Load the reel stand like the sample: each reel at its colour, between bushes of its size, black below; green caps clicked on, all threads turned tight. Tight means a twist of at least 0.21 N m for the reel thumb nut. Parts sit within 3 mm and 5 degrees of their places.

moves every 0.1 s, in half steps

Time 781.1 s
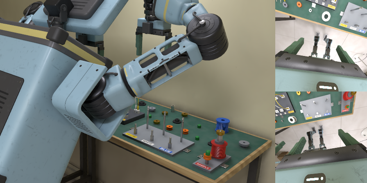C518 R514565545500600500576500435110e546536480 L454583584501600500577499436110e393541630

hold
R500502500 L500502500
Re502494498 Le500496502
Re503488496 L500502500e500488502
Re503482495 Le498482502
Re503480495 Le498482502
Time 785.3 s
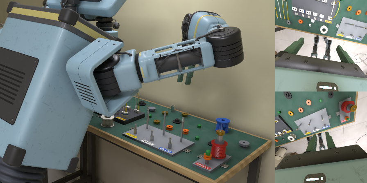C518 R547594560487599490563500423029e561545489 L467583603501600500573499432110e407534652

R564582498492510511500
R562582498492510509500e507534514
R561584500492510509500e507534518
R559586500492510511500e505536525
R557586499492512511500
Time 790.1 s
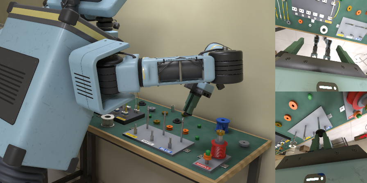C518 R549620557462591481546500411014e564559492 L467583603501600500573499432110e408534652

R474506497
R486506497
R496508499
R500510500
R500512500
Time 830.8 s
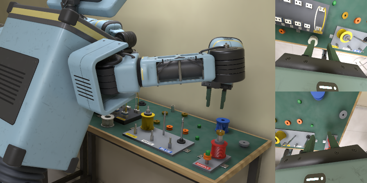C518 R577616562500600500592500461042e563556487 L486615605501600500573499432042e427551650

L405516559e398504543
L405518559e395508536
L405522559e390514529
L407524557
L409532557
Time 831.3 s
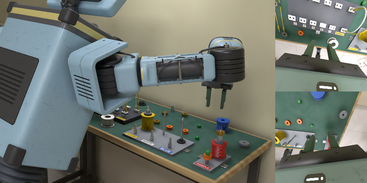C518 R577616562500600500592500461042e563556487 L461620621501600500573499432042e398554660

L411540556
L416550551
L424562546
L438572537e429532490
L458576526e461526492
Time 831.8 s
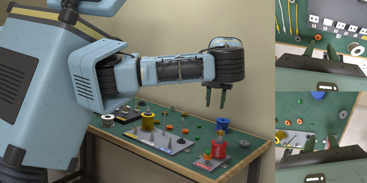C518 R577616562500600500592500461042e563556487 L441637634500600500573500432042e372564660

L477564514
L491544506
L498524502
L500510500500500500500
hold
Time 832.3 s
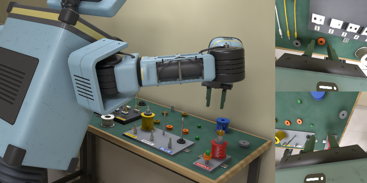C518 R577616562500600500592500461042e563556487 L439645635500600500573500432042e369568659

hold
hold
L502516500
L502532500
L502536500
L500530500
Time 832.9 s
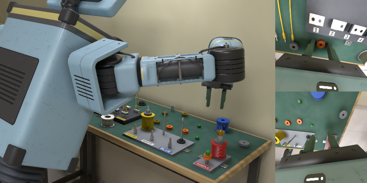C518 R577616562500600500592500461042e563556487 L439651635500600500573500432042e371570659

L500518500
hold
hold
L500498500500500500460
L500498500500500500460
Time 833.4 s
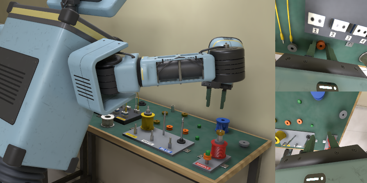C518 R577616562500600500592500461042e563556487 L439653635500600500573500432027e371571659

L500500500500500500468
hold
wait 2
L500482500
L505462497
L520442482
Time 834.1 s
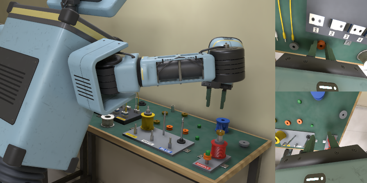C518 R577616562500600500592500461042e563556487 L440649635500600500573500432026e371570659

L538430465e545466509
L557436448e577468511
L567450438e596476509
L573466431e612480502
L575476429e613484496
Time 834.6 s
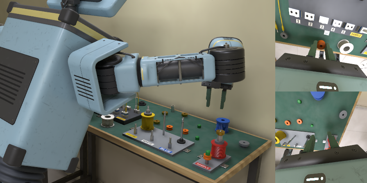C518 R577616562500600500592500461042e563556487 L454634621500600500573500432026e391563661

L578482426e617490487
L578488428e615496478
Re500496500 L578492426e612498469
L578492426e610500459
L580492428e603502453
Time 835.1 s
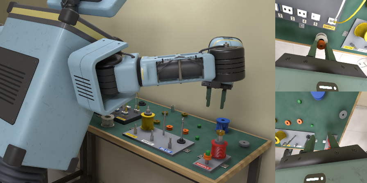C518 R577616562500600500592500461042e563555487 L475630600500600500573500432026e422561654

L578496428e596506450
L578498426e593502441
L576498427
L568500436500500498500
L557504448
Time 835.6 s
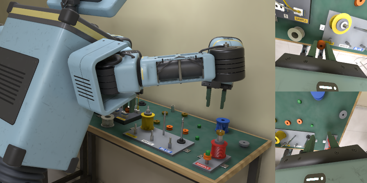C518 R577616562500600500592500461042e563555487 L495630581499600500573500432026e446562639

L540506465
L522508480
L508506491
hold
hold
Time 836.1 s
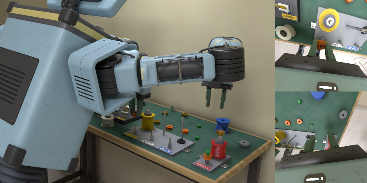C518 R577616562500600500592500461042e563556487 L501631576500600500573500432026e451564633

L501514496
L504526493
L504528491
L502522492
L501518494
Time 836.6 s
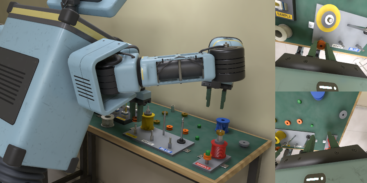C518 R577616562500600500592500461042e563556487 L502636574500600500573500432026e453567632

L500512498
L500510500
L500510500e503498496
L500510500
L500510500
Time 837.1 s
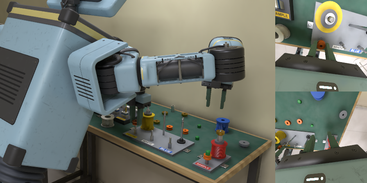C518 R577616562500600500592500461042e563555487 L502639574500600500573500432026e453568631

hold
hold
hold
L500510500
L500520500
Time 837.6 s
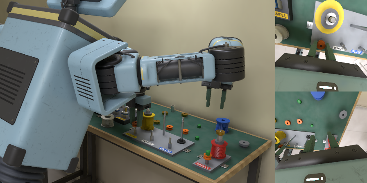C518 R577616562500600500592500461042e563555487 L502642574500600500573500432026e453569631

L500524500
L500518500
L500510500
hold
hold
L500502500500500500513
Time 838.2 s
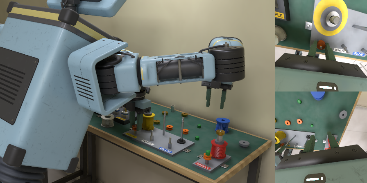C518 R577616562500600500592500461042e563555487 L502645574500600500573500432026e453572631

hold
hold
hold
R500502502 L500496500
R492510509 L500480500
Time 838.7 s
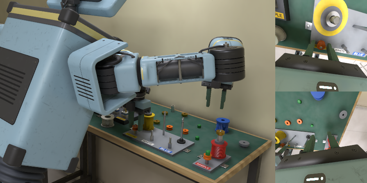C518 R577616562500600500592500461042e563555487 L502645574500600500573500432039e453572631

R480520516 L497460504
R466538530 L480440518
R453552542 L462430535e461452541
R445560550 L442442554e442456556
R443564552 L427462567e426470563
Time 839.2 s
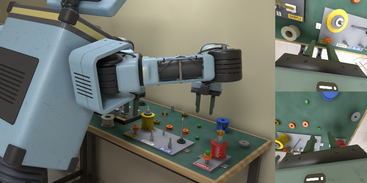C518 R568627571500600500592500461042e564559496 L495631581501600500573500432039e446562639

R446568548 L420478574e411482568
R448564547 L418482575e404486562
R458558538 L418486575e397488557
R467550530 L418486575e393490548
R480538518 L418486575e386492540
